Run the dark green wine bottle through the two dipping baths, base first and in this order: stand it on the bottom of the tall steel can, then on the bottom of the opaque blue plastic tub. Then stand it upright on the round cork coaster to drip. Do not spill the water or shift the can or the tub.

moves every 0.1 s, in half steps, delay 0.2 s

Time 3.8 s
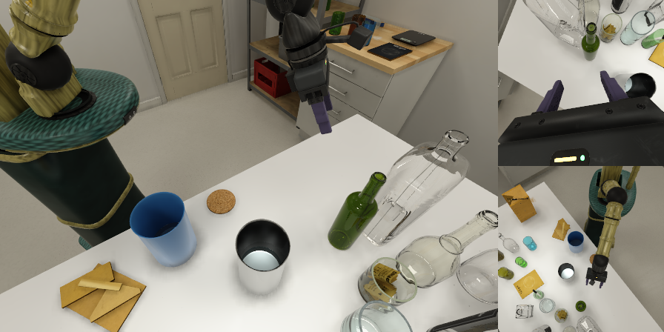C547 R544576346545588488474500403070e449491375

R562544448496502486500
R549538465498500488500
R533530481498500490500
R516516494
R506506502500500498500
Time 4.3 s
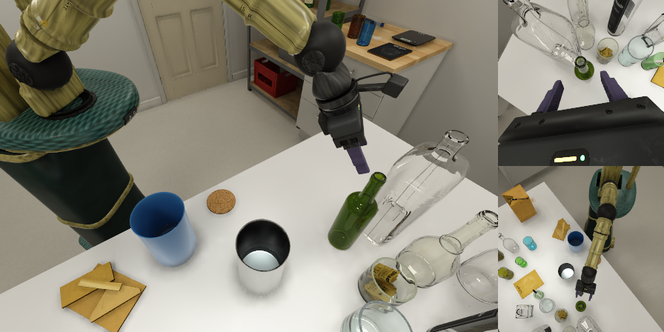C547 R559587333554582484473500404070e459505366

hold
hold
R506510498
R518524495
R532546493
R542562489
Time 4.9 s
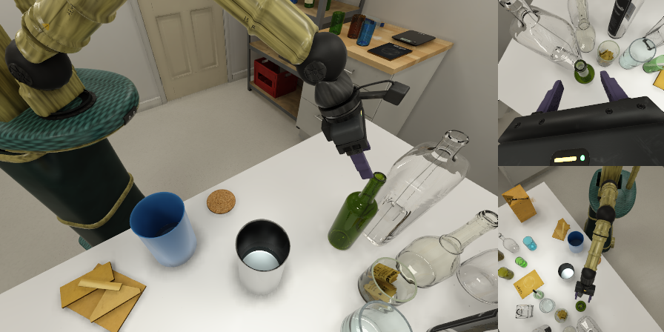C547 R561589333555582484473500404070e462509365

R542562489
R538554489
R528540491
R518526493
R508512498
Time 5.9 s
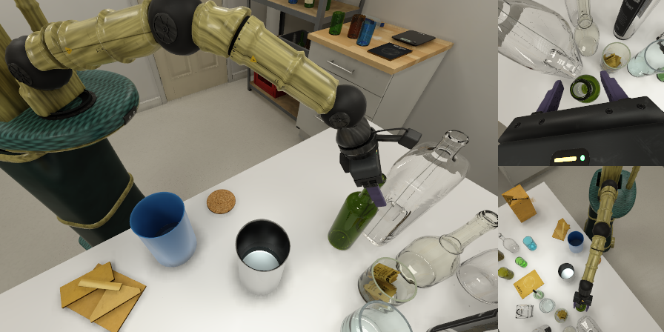C547 R573607330555582484473500404070e471531362

R498498500500500500460
R498498500500500500460
R500500500
hold
hold
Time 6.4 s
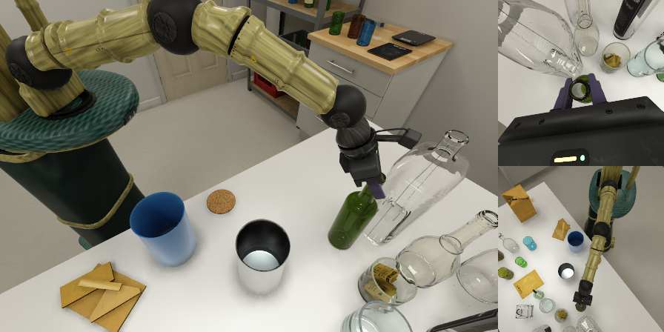C547 R573607329555582484473500404028e471531362

hold
R500486500
R500468500
R500434500
R496408500
R490394498
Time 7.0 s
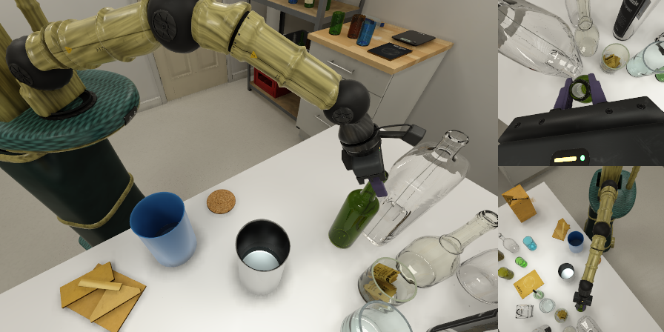C547 R573601329555582485473500404028e470528362

R484392496
R472394491
R462396485
R449404480500498498500
R441412476
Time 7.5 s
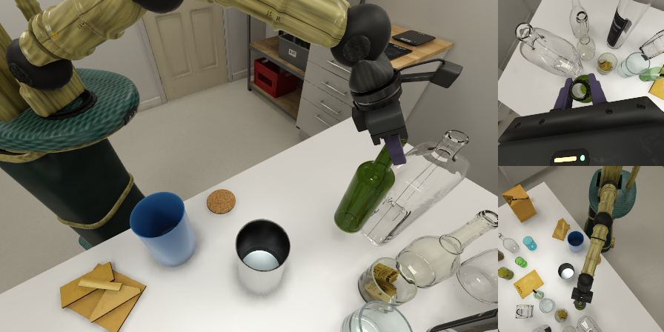C547 R568573327555582485473500404028e462511363

R431420474500498500500
R423430472500496500500
R415440469
R411450467500498500500
R405462465500496500500
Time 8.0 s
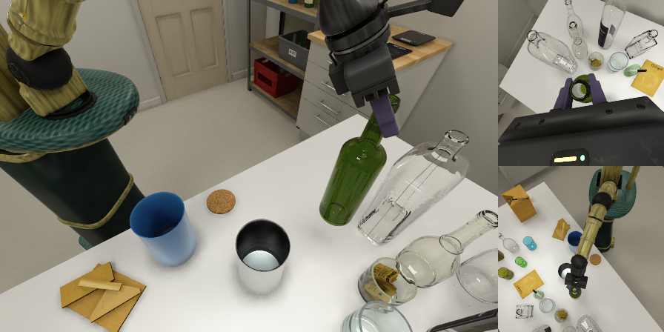C547 R549553320556582486475500403028e445490359

R405474463500496500500
R401486461500496502500
R403498463
R413510469500498500500
R431518474500498500500
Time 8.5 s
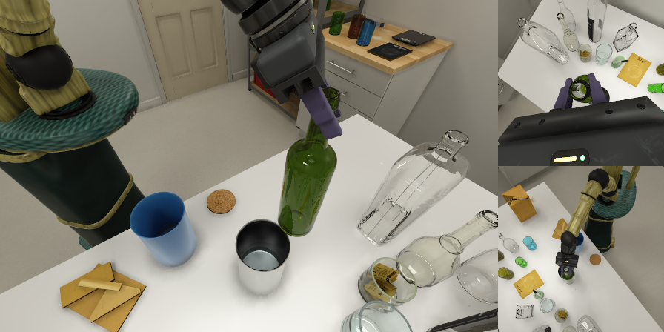C547 R522548309556582488478500402028e424477355

R453522481
R474522491e494498496
R490512498
hold
hold
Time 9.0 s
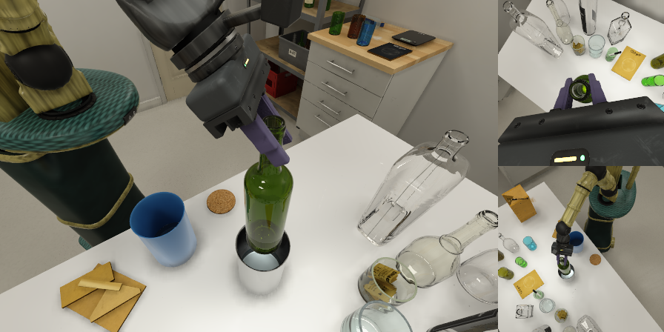C547 R512553305556582488479500402028e418474353

R498496500500498500500
R498496500
hold
hold
hold
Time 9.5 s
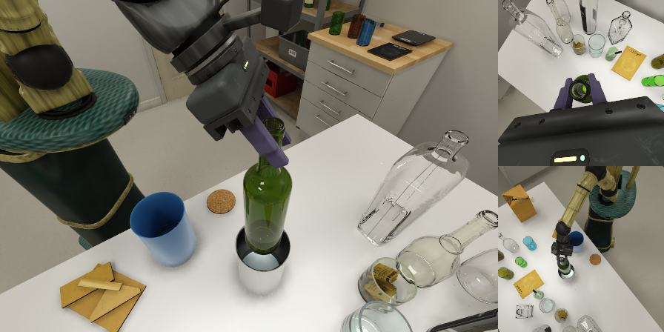C547 R511553305556582489480500402028e418474353

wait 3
R498510500
R498528500
R498556500
R498578500
R498594502
R498600500
R498602500
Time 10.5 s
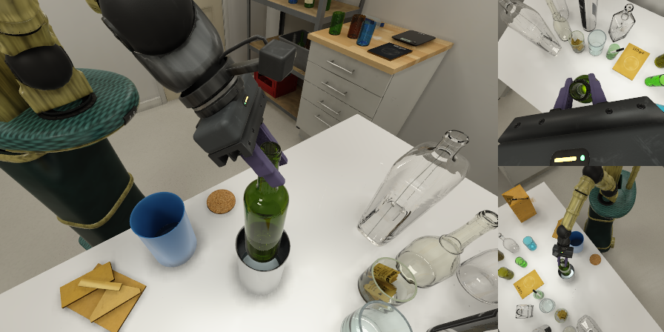C547 R511568305556582488480500402028e422479346

R498602500
R498588502
R498570502
R498552502
R498542502
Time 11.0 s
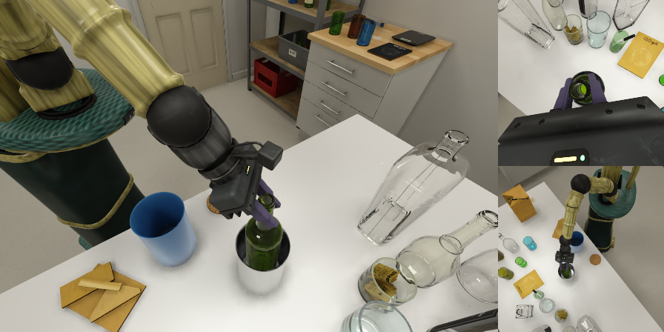C547 R511596305556582488480500402028e427492331

R498534500
R498528500
R498516500
R496506502
hold
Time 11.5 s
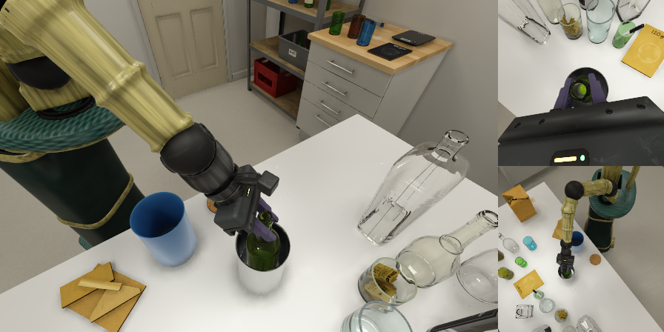C547 R512605304557582488480500402028e429498326

hold
R498508502502500502516
hold
hold
R498500500500500500500
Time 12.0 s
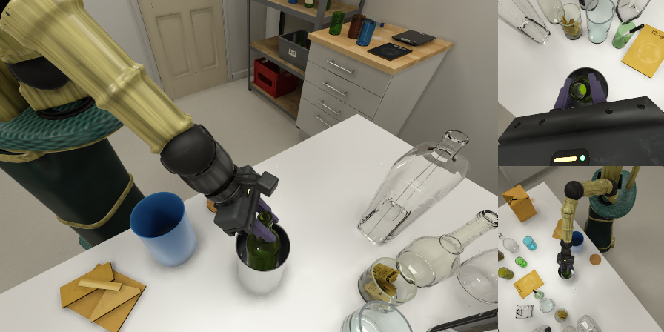C547 R511606305556582488480500402042e429498326

hold
hold
hold
hold
hold
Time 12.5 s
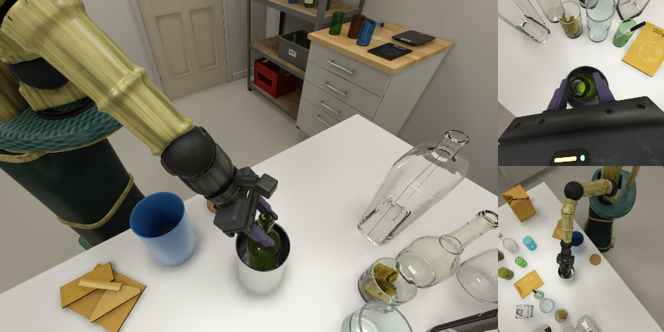C547 R511607305556582489480500402044e429498325

R500498500500500500460
R500500500500500500460
R500500500500500500460
R500500500500500500471
hold
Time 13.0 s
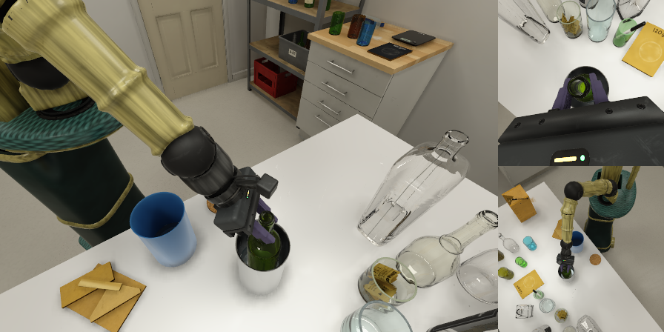C547 R511607305556582489480500402029e429498325

hold
hold
hold
hold
hold
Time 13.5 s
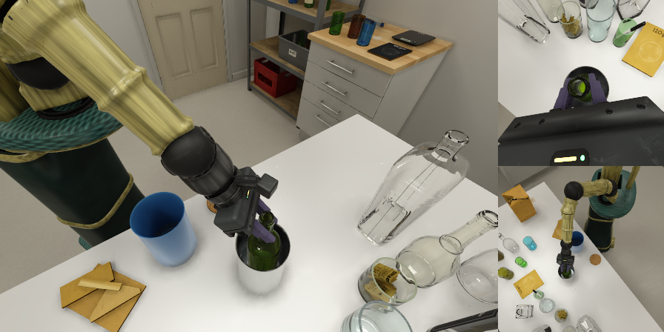C547 R511607305556582489480500402029e429498325

hold
R500502498
hold
hold
R500500500
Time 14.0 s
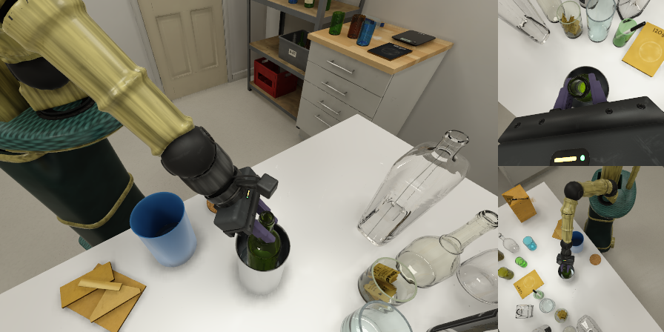C547 R511607305556582489480500402029e429498325

R500488500
R500474500
R500458500
R500450502
R500444500
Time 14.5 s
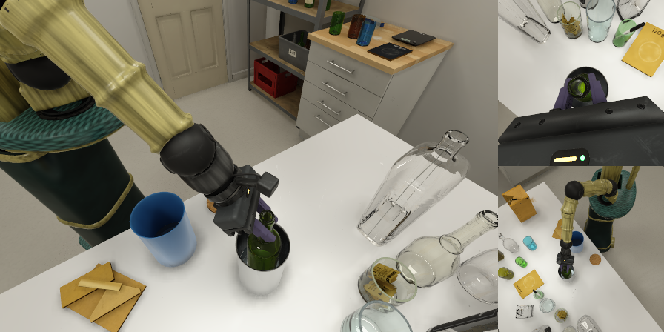C547 R511603305556582489480501402029e428495328

R500448500
R500454500
R500460500
R498466500
R498472500
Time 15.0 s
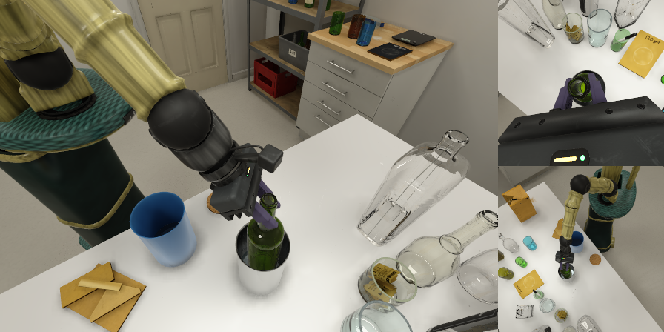C547 R511591305556582489480500402029e426488336

R498474500
R500474500
R500474502
R498474500
R498474500
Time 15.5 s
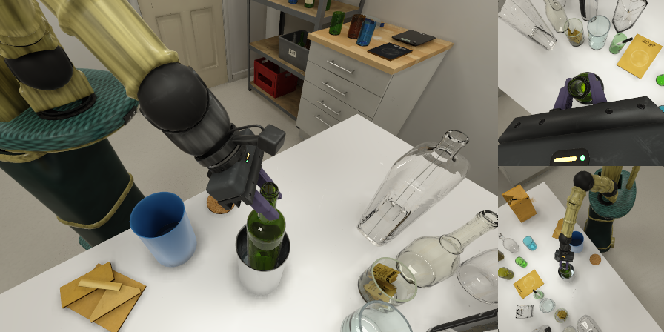C547 R511584305556582489480500402029e424484339

R498474500
R500474502
R500472500
R498474500
R496474500
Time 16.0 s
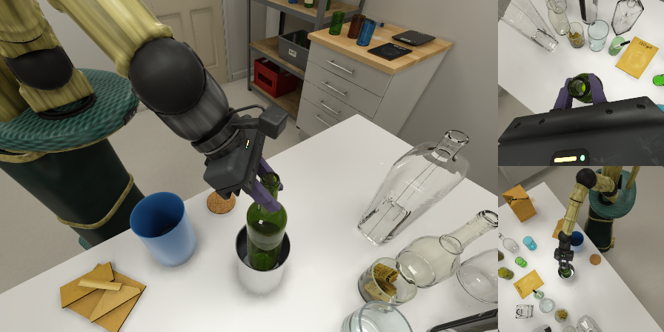C547 R512578305556582489480500402029e423482343

R498474500
R500474500e501492518
R500474500
R498474502
R498474500
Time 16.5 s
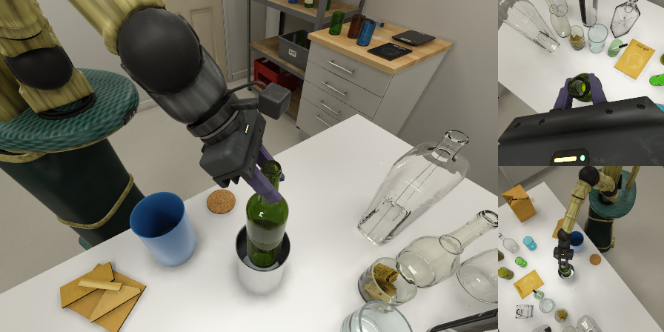C547 R511571305556582489480501402029e422479346

R498474500
R498474500
R498472500
R498472500
R500474502
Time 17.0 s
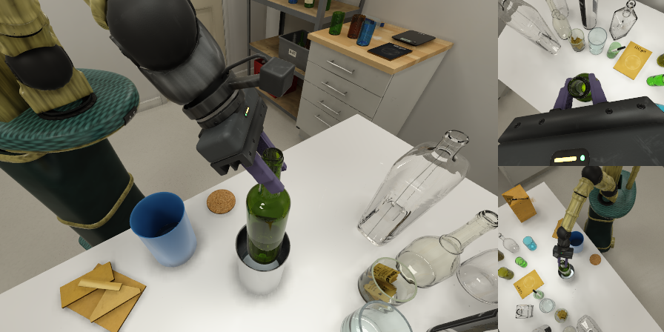C547 R511565305556582489480500402029e421477349

R500476502
R498476500
R498482500
hold
hold
